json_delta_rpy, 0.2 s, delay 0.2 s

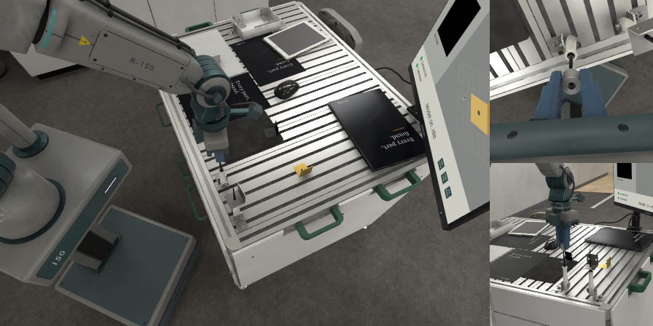R 434 276 181, -1 0 -100, 50 -87 0, 18. Camera 633 -35 723, -20 48 -85, 94 35 -2

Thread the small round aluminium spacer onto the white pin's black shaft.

{"arm": {"position": {"x": 0.0, "y": 0.2, "z": -19.0}, "grip": 0.00}}
